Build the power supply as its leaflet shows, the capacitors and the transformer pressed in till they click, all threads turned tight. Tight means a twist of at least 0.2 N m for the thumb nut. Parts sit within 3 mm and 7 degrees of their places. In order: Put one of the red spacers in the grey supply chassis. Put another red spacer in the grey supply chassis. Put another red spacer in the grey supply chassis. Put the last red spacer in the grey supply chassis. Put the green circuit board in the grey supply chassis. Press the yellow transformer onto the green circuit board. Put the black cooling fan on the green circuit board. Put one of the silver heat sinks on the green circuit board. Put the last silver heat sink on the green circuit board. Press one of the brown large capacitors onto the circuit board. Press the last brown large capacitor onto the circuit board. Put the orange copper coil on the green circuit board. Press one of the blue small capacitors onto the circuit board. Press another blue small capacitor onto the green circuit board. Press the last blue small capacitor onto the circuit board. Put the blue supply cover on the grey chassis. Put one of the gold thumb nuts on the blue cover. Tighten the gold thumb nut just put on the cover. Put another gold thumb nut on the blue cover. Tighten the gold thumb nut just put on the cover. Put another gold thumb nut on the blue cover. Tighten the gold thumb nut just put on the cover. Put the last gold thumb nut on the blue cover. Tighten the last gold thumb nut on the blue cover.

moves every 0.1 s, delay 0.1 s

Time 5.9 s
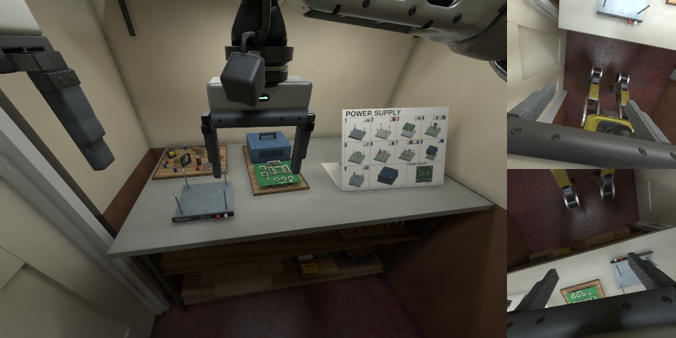C536 R500540301500600500400500492110e571496296 L446524283500600500600500508110e388487243 E495536

hold
E490502
E465505
E431510
E402515
E386517
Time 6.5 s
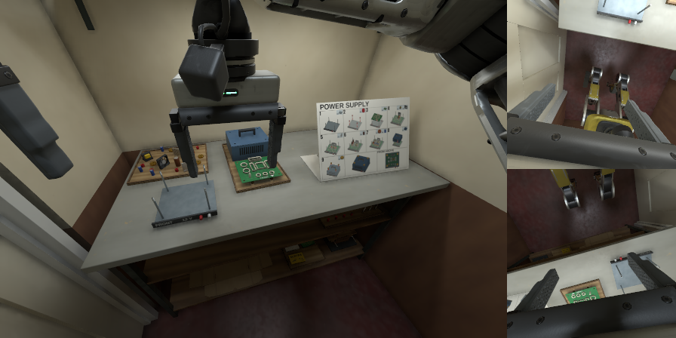C537 R487540301500600500403500475110e559496307 L437524273500600500597500525110e387486225 E486538

E390516
E413513
hold
hold
hold
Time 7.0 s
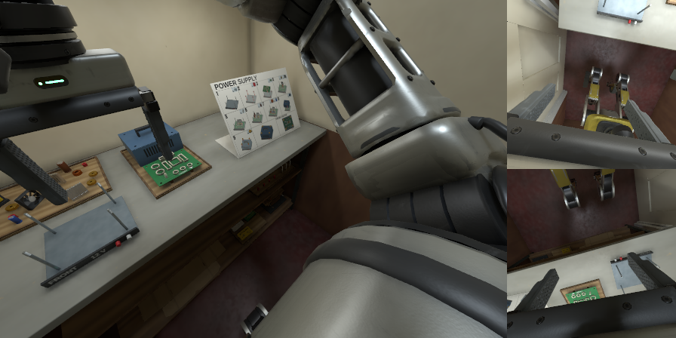C541 R454538288500600500425500434110e515494326 L423522240500600500575500566110e400485174 E458542

hold
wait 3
B500500498
B500500490
B500500477
B500500462
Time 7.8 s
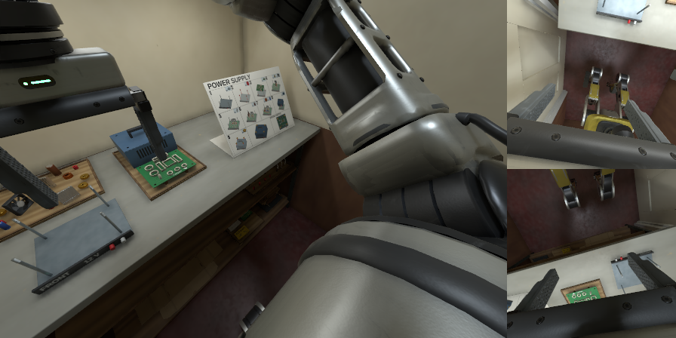C541 R454538287500600500426500433110e514494327 L422522239500600500574500567110e401485173 E458542

R501500501 B500500449
L500500501 B500500439
B500500432
L501500501 B500500427
B500500426
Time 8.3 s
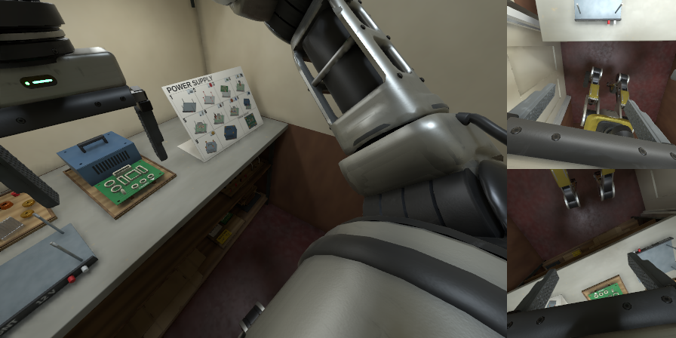C541 R454538288500600500426500433110e514494327 L422522239500600500574500567110e401485173 E458542

B500500428
B500500433
B500500442
B500500453
L499500499 B500500466
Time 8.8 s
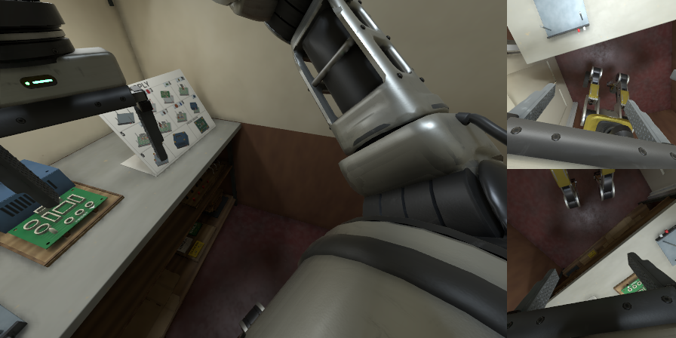C541 R454538287500600500426500433110e514494327 L423522240500600500574500567110e401484173 E458542

B500500480
B502500493
R499500499 L500500499 B511500499
B525500501
B539500500
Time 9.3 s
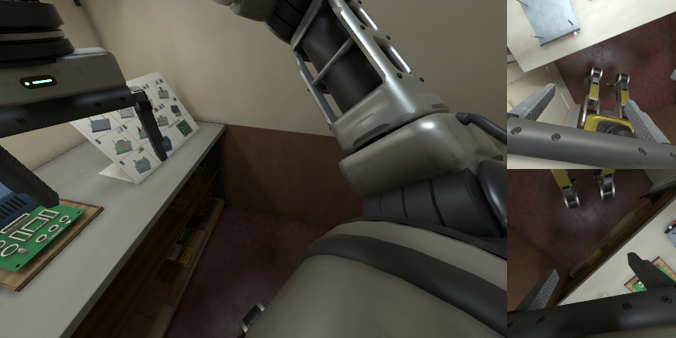C541 R454538287500600500426500433110e513494327 L422522239500600500574500567110e400485174 E458542

B550500500
B557500500
B561500500
B560500500
B555500500
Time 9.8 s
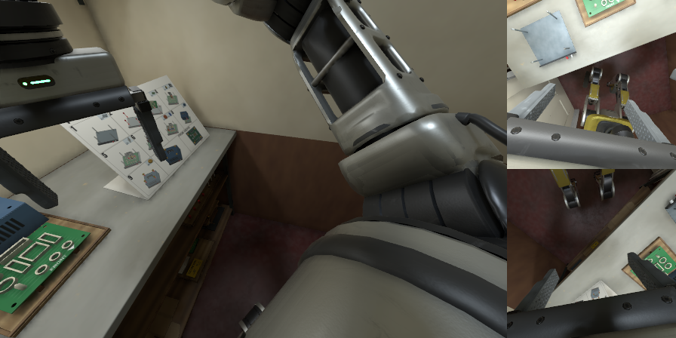C541 R454538287500600500426500433110e513494327 L422522239500600500574500567110e401485173 E458542

B546500500
B535500500
B521500500
B508500501
B500500504
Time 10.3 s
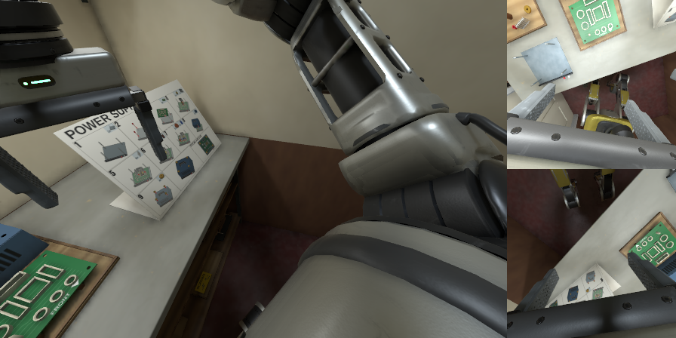C541 R454538287500600500426500433110e514494326 L422522239500600500574500567110e401485172 E458542

B498500510
B499500517
B500500523
B501500530
L500500499 B501500536
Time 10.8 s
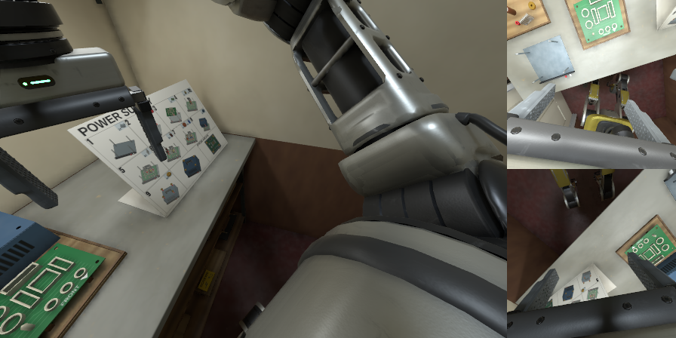C541 R454538287500600500426500433110e512494327 L422522239500600500574500567110e401485172 E458542

B501500542
B500500547
B500500552
R499500499 B500500557
B500500562
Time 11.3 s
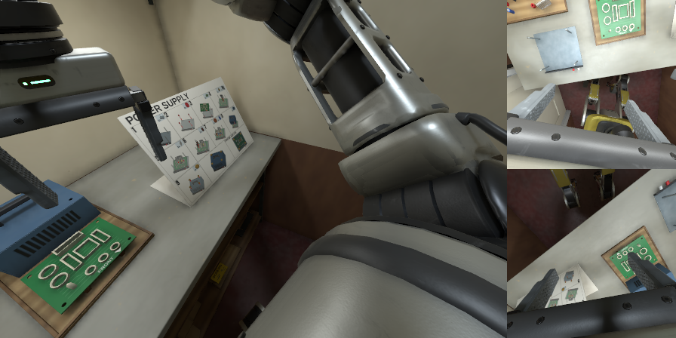C541 R454538287500600500426500433110e511494327 L422522239500600500574500567110e402485170 E458542

B500500567
B500500571
B500500574
B500500577
L500500499 B500500580
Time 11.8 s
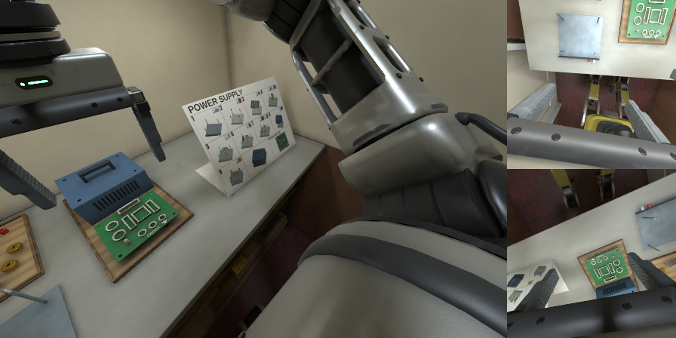C541 R453538287500600500426500433110e513494326 L422522239500600500574500567110e401485173 E458542

B500500582
B500500584
B500500585
B500500586
B500500586
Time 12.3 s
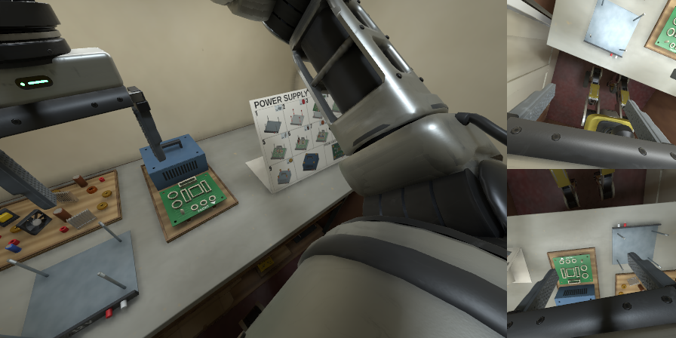C541 R453538287500600500426500433110e513494326 L422522239500600500574500567110e400485172 E458542

B500500586
B500500585
B500500584
B500500582
B500500580
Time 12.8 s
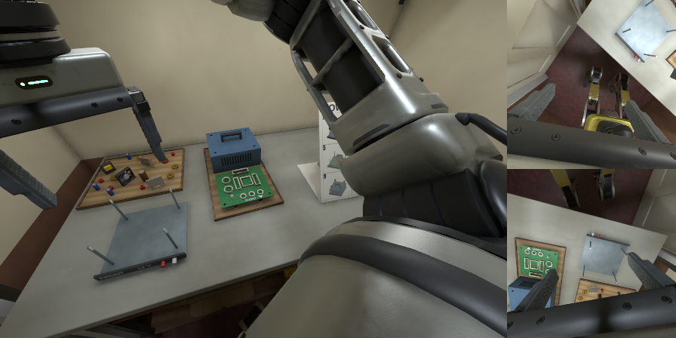C541 R453538287500600500426500433110e513494326 L422522239500600500574500567110e401485172 E458542

B500500578
B500500575
B500500571
B500500567
B500500563
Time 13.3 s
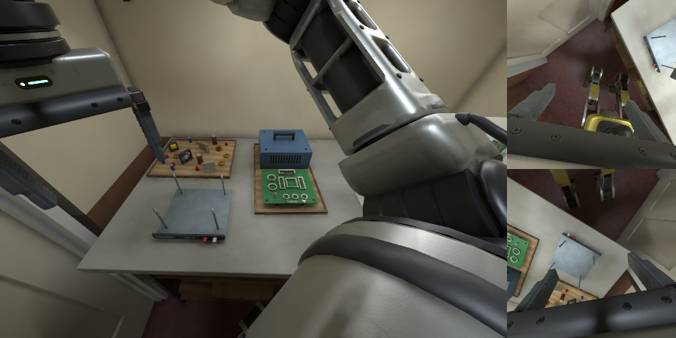C541 R453538287500600500426500433110e513494326 L422522239500600500574500567110e401485172 E458542

B500500558
L500500501 B500500553
B500500548
B500500542
B500500536
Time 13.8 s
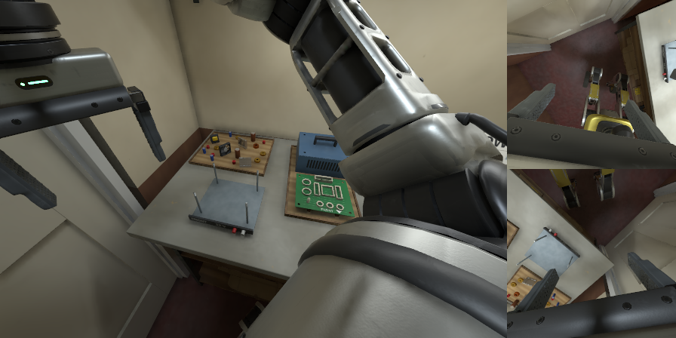C541 R453538287500600500426500433110e513494326 L422522239500600500574500567110e400485173 E458542

R501500501 B500500530
B500500524
B500500518
L500500501 B500500511
hold
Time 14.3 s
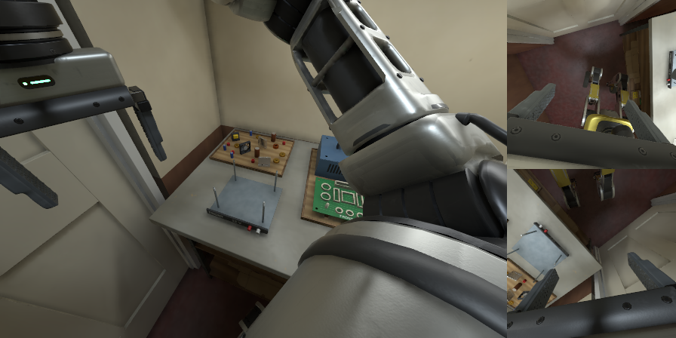C541 R453538287500600500426500433110e513494327 L422522239500600500574500567110e400485173 E458542

hold
hold
hold
R502500508501503500460
R504500518501506501460
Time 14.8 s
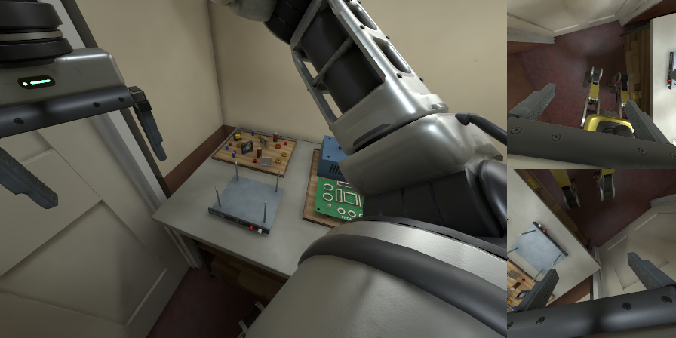C541 R453538287500600500426500433110e513494327 L422522239500600500574500567110e400485173 E458542

R507500534502511502460
R510500548504517503460
R513501561505521503463
R515503569506523503500e535507510
R516511571506524502500e532510509
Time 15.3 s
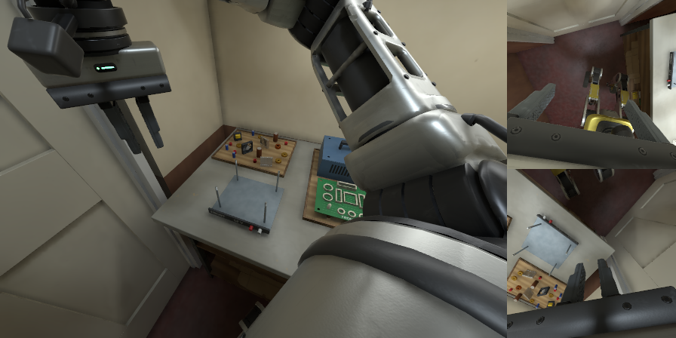C541 R458538308497600506412500453021e525497332 L422522239500600500574500567110e400485173 E458542

R516520568506524502500e526514509
R515530565506523501500e521518509
R515537562506521500500e516517507
R514541560506520500500e511519507
R514541559507520500500
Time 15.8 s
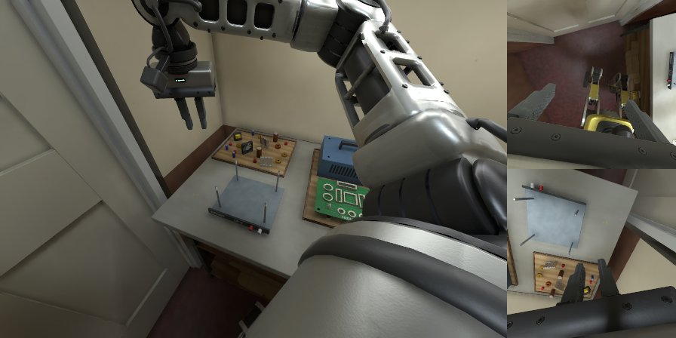C541 R466550343499599517400500493021e538505336 L422522239500600500574500567110e400485173 E458542

R514542559507520500500
R514541559506520499500
R514541559506521499500
R513541557506520499500
R513538552505518498500
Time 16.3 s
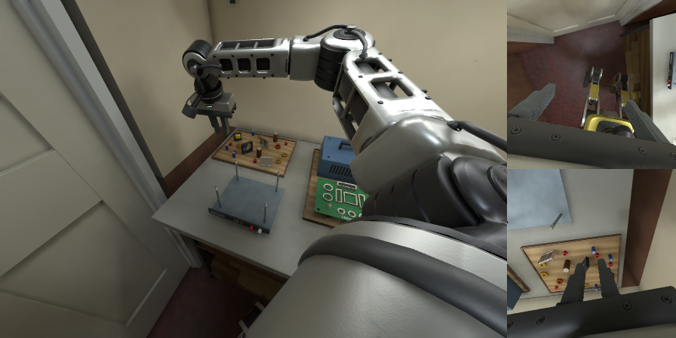C541 R474572375509596526405500531021e538516339 L422522239500600500574500567110e400485173 E458542

R511532546504515498500
R507523533504511499500
R503514520503507500500
R500506509
hold
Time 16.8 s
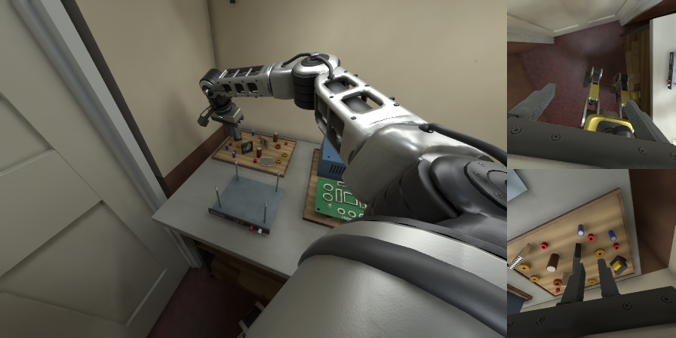C541 R480587396518594528416500554021e529524340 L422522239500600500574500567110e400485173 E458542

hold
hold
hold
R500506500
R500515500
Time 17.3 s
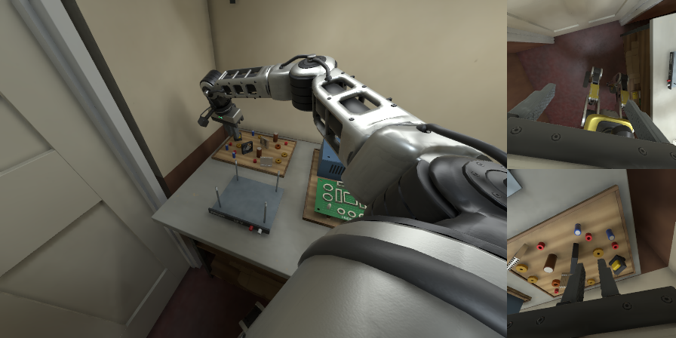C541 R480588397518594529416499554021e528524340 L422522239500600500574500567110e400485173 E458542

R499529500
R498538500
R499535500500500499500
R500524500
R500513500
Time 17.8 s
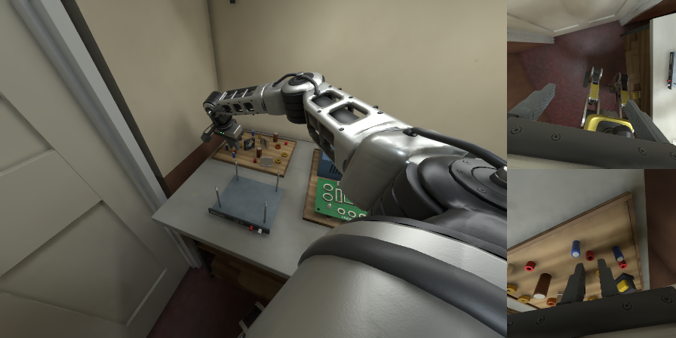C541 R479603397519594529416500554021e525531340 L422522239500600500574500567110e400485173 E458542

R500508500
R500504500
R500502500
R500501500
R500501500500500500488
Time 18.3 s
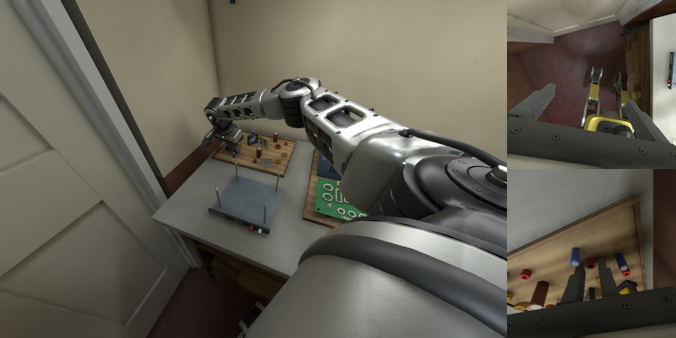C541 R479607397519594529416500554021e524534340 L422522239500600500574500567110e400485173 E458542

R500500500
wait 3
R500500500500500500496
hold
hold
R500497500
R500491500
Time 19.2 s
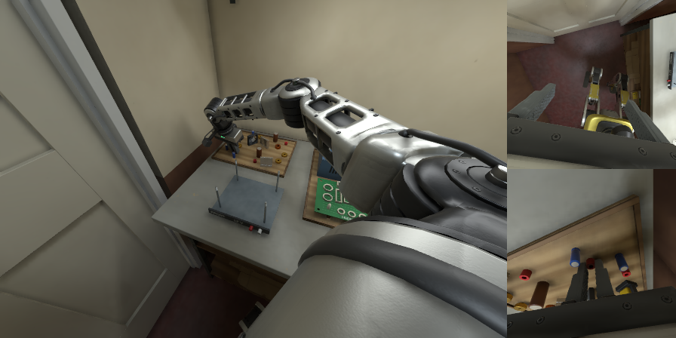C541 R479607397519594529416500554013e524534340 L422522239500600500574500567110e400485173 E458542

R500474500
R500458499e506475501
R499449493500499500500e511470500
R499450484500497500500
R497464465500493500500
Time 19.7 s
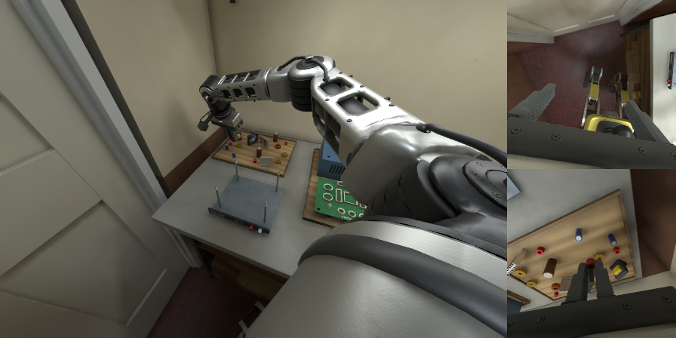C541 R479588395518594530415500553013e528525340 L422522239500600500574500567110e401485173 E458542

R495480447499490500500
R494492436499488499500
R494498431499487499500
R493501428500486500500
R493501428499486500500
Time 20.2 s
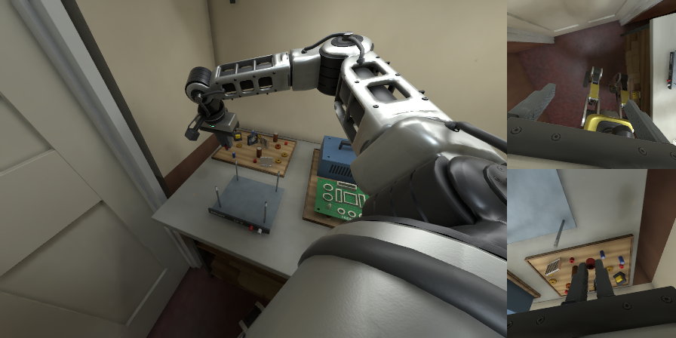C541 R476580364512594533406500534013e540517340 L422522239500600500574500567110e400485173 E458542

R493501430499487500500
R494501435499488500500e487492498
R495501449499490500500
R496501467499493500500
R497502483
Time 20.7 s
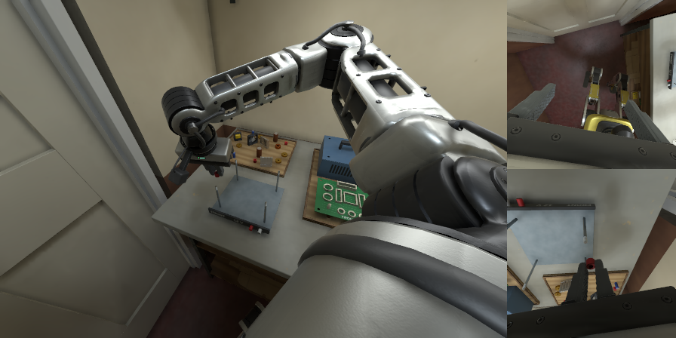C541 R474580332504594535401500513013e538513339 L422522239500600500574500567110e400485173 E458542

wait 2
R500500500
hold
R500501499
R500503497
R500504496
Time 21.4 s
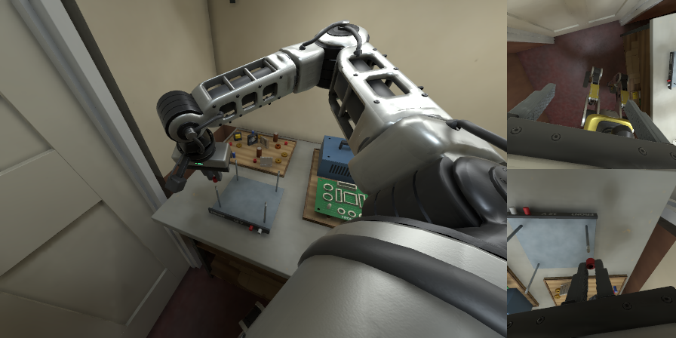C541 R473580329504594534401500512013e536513339 L422522239500600500574500567110e400485173 E458542

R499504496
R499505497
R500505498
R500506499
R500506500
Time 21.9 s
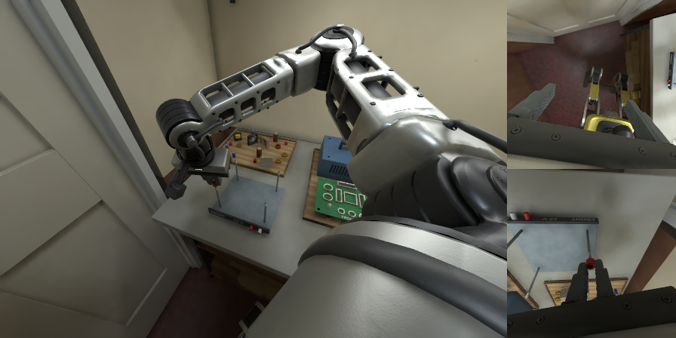C541 R473582328504594534401500512013e534514339 L422522239500600500574500567110e401485173 E458542

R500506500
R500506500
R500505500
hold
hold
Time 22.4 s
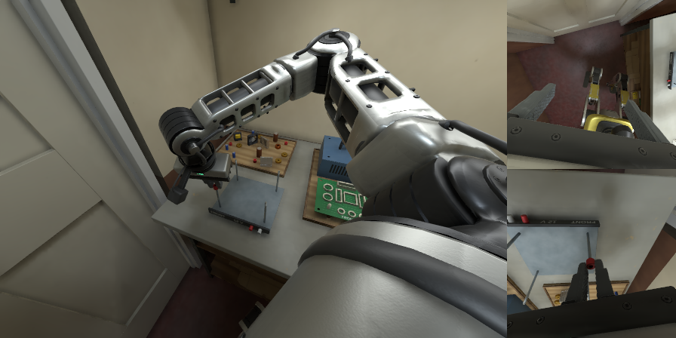C541 R473586328504594534401500512013e534516339 L422522239500600500574500567110e401485173 E458542

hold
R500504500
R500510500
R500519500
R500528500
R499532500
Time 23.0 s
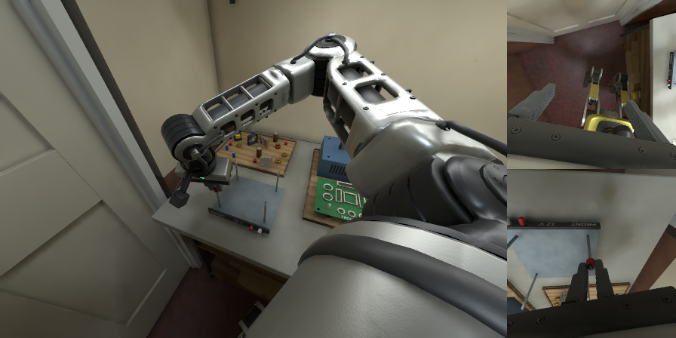C541 R473588328504594535401500512013e533518340 L422522239500600500574500567110e400485173 E458542

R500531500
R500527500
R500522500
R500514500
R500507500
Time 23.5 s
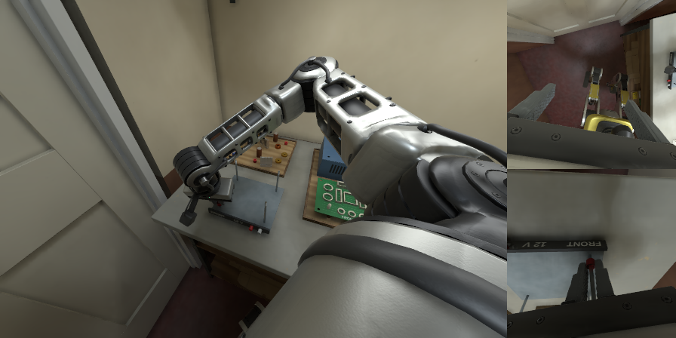C541 R473605328504594534401500512013e530526340 L422522239500600500574500567110e400485173 E458542

R500502500
R500501500500500499510
R500500500500500499504
hold
hold
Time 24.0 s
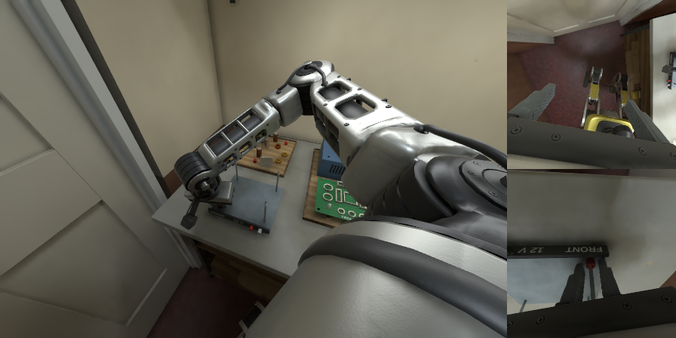C541 R473607328505594534401501512021e529527340 L422522239500600500574500567110e401485173 E458542

hold
R500497500e500494500
R500493500
R500481500
R500469500
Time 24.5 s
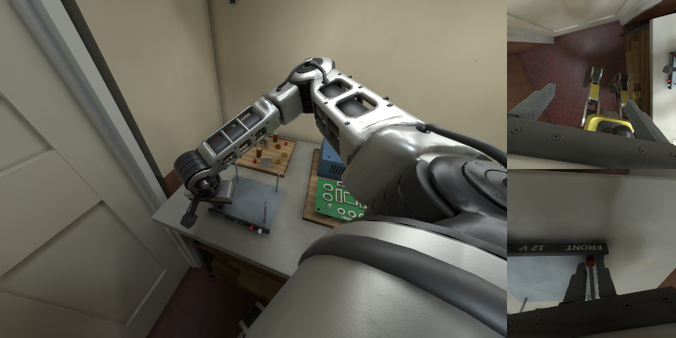C541 R473606328505594534401501512017e529525340 L422522239500600500574500567110e400485173 E458542

R500456500
R502450503500500500504
R514457518500502500500
R526471535500504500500
R536486549500505500500
